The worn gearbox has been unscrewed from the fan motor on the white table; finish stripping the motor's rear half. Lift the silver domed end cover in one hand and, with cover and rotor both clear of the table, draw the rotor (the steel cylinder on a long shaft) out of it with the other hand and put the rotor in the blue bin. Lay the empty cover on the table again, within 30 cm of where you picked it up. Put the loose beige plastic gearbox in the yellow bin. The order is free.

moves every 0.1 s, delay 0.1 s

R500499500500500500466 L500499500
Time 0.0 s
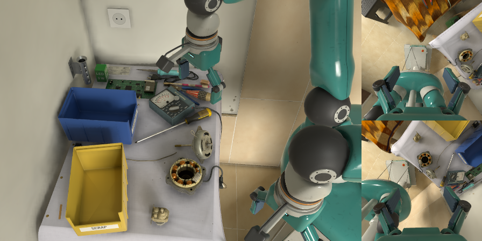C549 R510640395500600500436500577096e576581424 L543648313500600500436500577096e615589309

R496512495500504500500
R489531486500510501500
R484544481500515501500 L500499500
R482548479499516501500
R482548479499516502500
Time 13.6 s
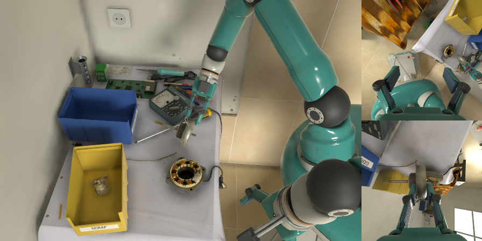C549 R509713437465568436593521471023e549608451 L536656319475595521455470584096e621587304

R497487486504491513500 L491511509508508511460
R499488481504489512500 L491511509508508512460
R501488476504487511500 L491512509509509513470
R503488473504486510500 L491512509510509513500
R504487471505485509500 L490512509510509513500
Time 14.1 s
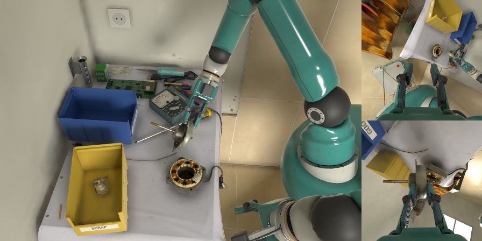C549 R507708428461565435589544490023e550603447 L531663324461583539476450583036e621588300

R504486470505484509500 L490512509509509514500
R505487469504484509500 L490512510509509514500
R505487469504484509500 L490512510509509513500
R505487470504484508500 L490511510509509514500
R504487470504485508500 L491511510510510514500
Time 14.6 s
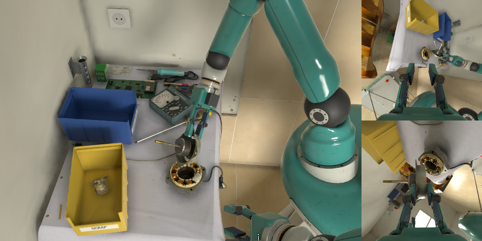C549 R509702412470566431579557520023e552597439 L526670329451564559503433575034e614594295

R504487470504485509500 L491512509510510514500
R505487470504484509500 L490512509509509514500
R505487470504484508500 L490511510509509514500
R504487470504485508500 L491511510509509514500
R504487472504485508500 L491511509509508513500
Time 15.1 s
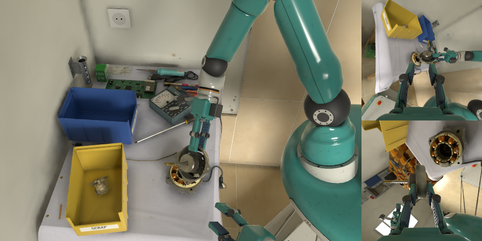C549 R511696395481569431560564547023e554591431 L520677334450539577533426559034e603606289

R504488474504486508500 L491511510509508512500
R504489476503487507500 L490510515508508512500
R503489479502489506500 L489510518507506510500
R502492488501493504500 L489507520504504506500
R501495496 L491503519
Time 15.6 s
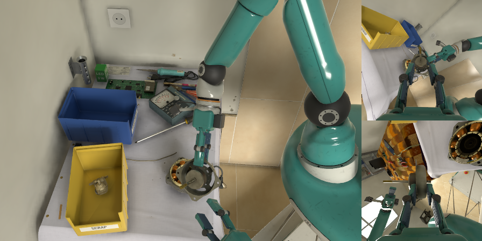C549 R513691380489573433536566566023e558587425 L514684342457515589557429540034e588624290

L495500513
R501498501 L498500506
hold
hold
L501498501
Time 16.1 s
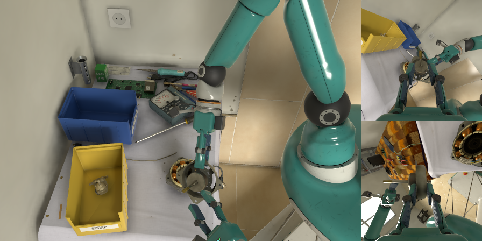C549 R513691380489574433535566567023e558587425 L511685346457514589558429540034e587625292

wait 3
L501498500
hold
hold
L501498500
hold
hold
L494501514501500499500
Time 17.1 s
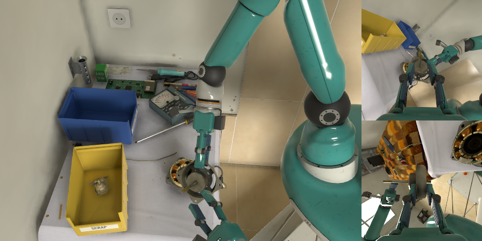C549 R513691380489574433535566567023e558587425 L512685346457514589558429540034e587625292

L487504526502500499500
L485504528502501499500
L488503521
L493501514501500499500
L496500508501500499466
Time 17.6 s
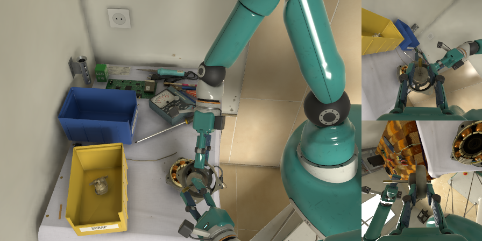C549 R513691380489573433535566567023e558587425 L506687356458513590558427537034e582629299

L498499504
L500499502
hold
hold
hold
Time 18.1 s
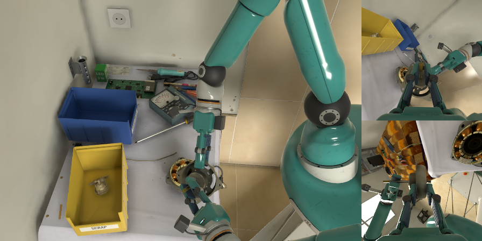C549 R513691380489573433535566566023e558587425 L505687359459513590557426537007e581630301

hold
L501498500500500500500
hold
hold
L502496501497499502500
L503493500495499504500
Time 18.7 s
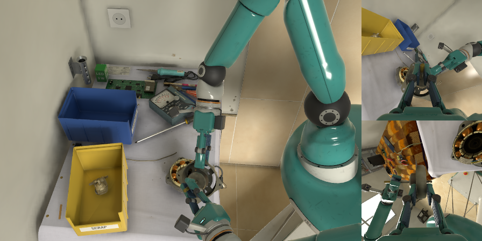C549 R513691380489573433535566566023e558587425 L505687359458513590557427538007e581630301

L499488495
L495484488499500501500
L492481483
L492480483
L493482486
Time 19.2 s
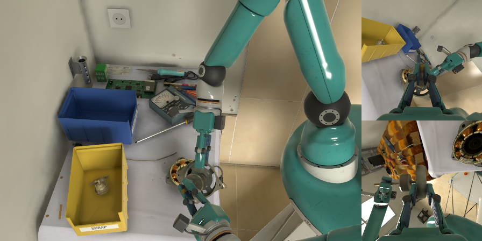C549 R513691380489573433535566566023e558587425 L502681354457516589559431542007e583626299

L494484488501500500500
L496488491
L497491494
L498494497501499500500
L500497499
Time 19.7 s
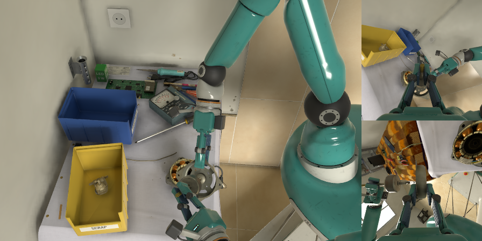C549 R513691380489573433535566566023e558587425 L500675348457516589559431541006e584625297

hold
hold
R502505522498506503500 L500507504502499506500
R503513544497513506500 L499517506504498512500
R503516555497516508500 L499522508505497514500
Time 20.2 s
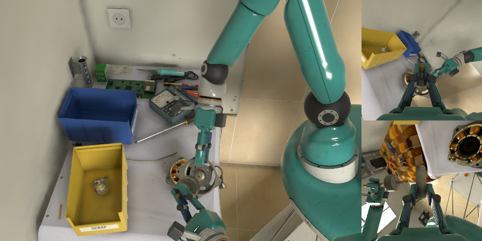C549 R513693386483571432537569563023e558588426 L499678349454512588563434541006e584626297

R503517554498516507500 L499520507505496514500
R504517553498516507500 L500520506505496514500
R504517552497515507500 L499520506504497514500
R503517549497514507500 L499518506504498513500
R503518545498514506500 L499516506504498512500
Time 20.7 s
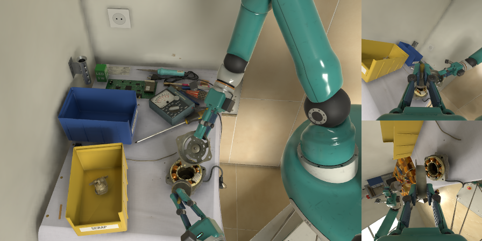C549 R515702414455563437543577547023e556594438 L498689353449492585576449541006e578640298

R503521542498514506500 L500516505504497511500
R503527539498513506500 L500514505503497510500
R501536528498511505500 L500509504502498507500
R501542515499508504500 L500504502502500504500
R501536505499505503500
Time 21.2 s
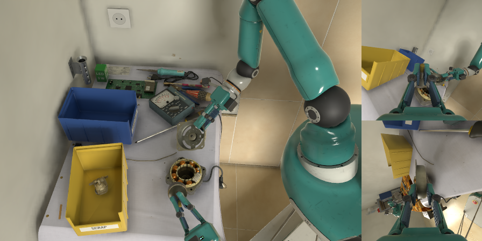C549 R516718433435555448544583534023e553611457 L498697355448479582582461542006e575654301

R501524501500503501500
R501513500
R500506499501500500519
R500502500
R501501500
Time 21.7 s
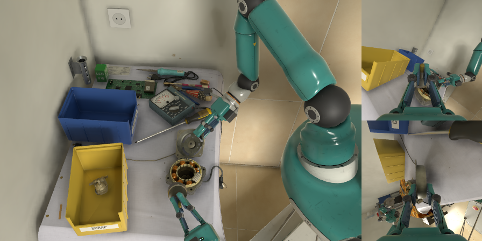C549 R516729434432555450544584533025e550625465 L498698355448478583582461541006e575656301

R501499500
hold
hold
hold
hold
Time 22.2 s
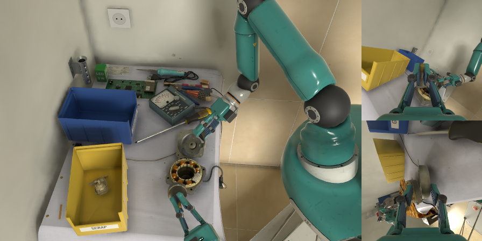C549 R516729434432555450544584533042e550625465 L498698355448478583582461541006e575656301

hold
R504506501
R508512503
R512511507
R515504511499500499504
R519490513497501496500
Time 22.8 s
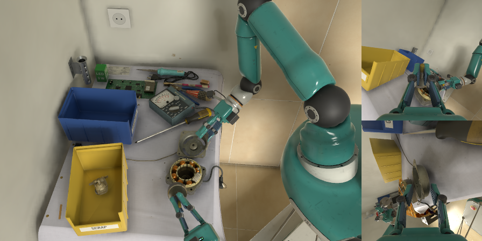C549 R519733436433554450544584532042e551629468 L498698355448478583582461541006e575656301

R520478513495502493507
R513475503494502492500
R503479493494502492500
R498481488494502492500
R498481486493502492506
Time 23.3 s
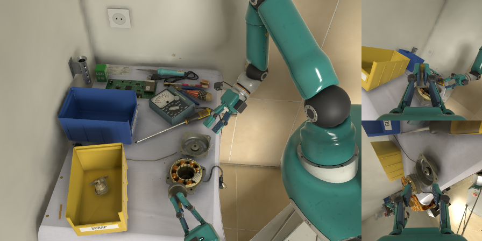C549 R525722437438558447557579522049e557616463 L498698355448478583582461541006e575656301

R495481478492502491500
R490480471492502489505
R486480463491503488500
R484479458490503488504
R483478456490503487500
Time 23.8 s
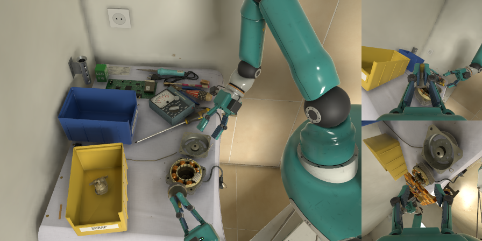C549 R520713422447561441571570508061e554607453 L498698355448478583582461541006e575656301

R482478456490504487505
R482478456489504487500
R483478456489503487504
R483479458490503488500
R483481459490503488503
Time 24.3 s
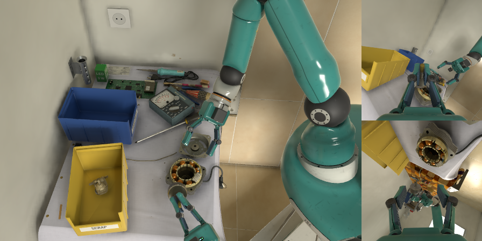C549 R511702398458561433586550492071e551597438 L498698355448478583582461541006e575656301

R482485457491503489500
R481492456492503490500
R482506458494502494500
R483518464
R485522472
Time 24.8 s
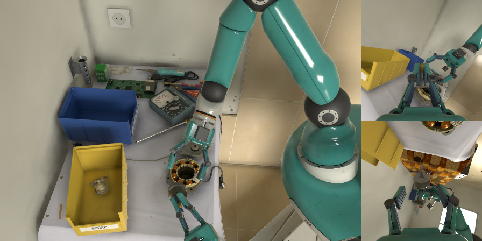C549 R501700375465558427593533483074e544596428 L498697355448478583582461541006e575656301

R488518478
R493512485
R496506492
R499502497
hold
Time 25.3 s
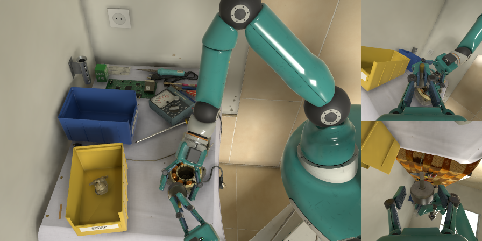C549 R497708366465558426593534483074e533605424 L498698355448478583582461541006e575656301

hold
R500499501500500500460
R500499501500500500460
R500499500500500500460
R501499500500500500460
R501499500500500500460
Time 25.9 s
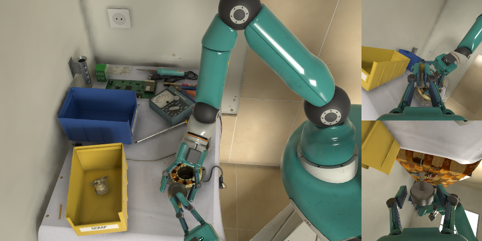C549 R496708366465558427593534483064e533605423 L498698355448478583582461541006e575656301

R500499500500500500460
R500498500500500500490
R500498501500500500490
R500498501500500500490
L501498501
R500499500
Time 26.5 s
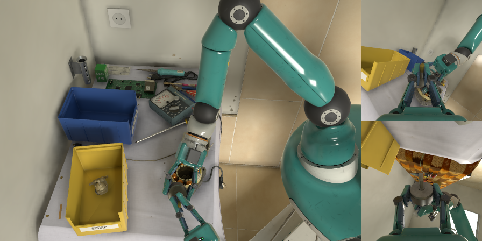C549 R497708366465558426593534483050e533605423 L498697355448478582582461541006e575656301

hold
hold
L501498501500500500513
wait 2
L501499500
hold
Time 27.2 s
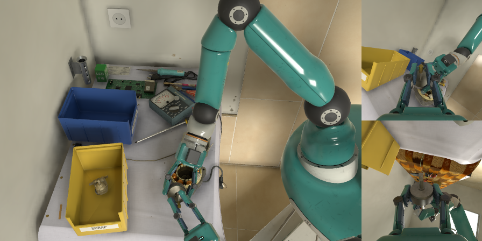C549 R496708366465558427593533483050e532605423 L498697355448478583582461541020e575655301

hold
R499497504501501500500 L506501492500500500514
R495496510501503499500 L516504476
R490496518502506498500 L518503471
R486495526503508496500 L513499481
R481494534504511494500 L506495492
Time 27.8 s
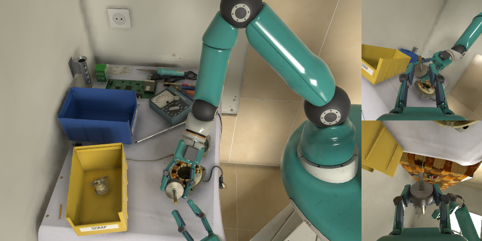C549 R494708370463560429592532479050e534604424 L503699347448478582582461542034e577655295

R476493541505513494500 L503494496
R474492544506514493500 L503492496
R474492546506515493500 L503492497
R473492547507515493500 L502492498
R473493547507515493500 L502492498
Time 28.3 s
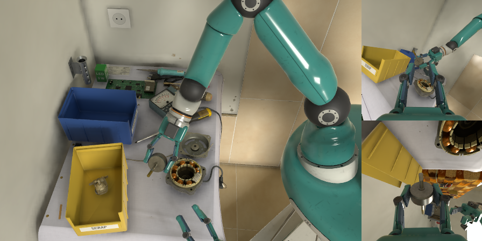C549 R481705391456571445589524461050e540600428 L505696344448478582582461541034e579651292

R473492546506515493500 L502491497
R474492546506515492500 L503492497
R474493547506515492500 L503492497
R474493546506515493500 L502492497
R474493546506515493500 L502491497
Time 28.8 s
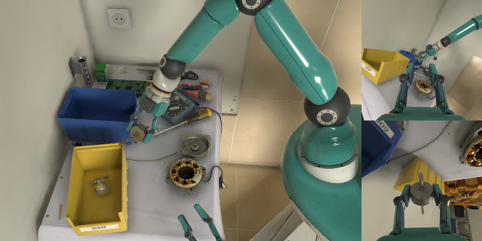C549 R467702416456583466578518441050e541600430 L506693342448478582582461542034e580648291

R474492546506516493500 L503492497
R475494545506515493500 L502492497
R476498542506514493500 L502492497
R478503537506514493500 L502493497
R480509533506514494500 L502494498
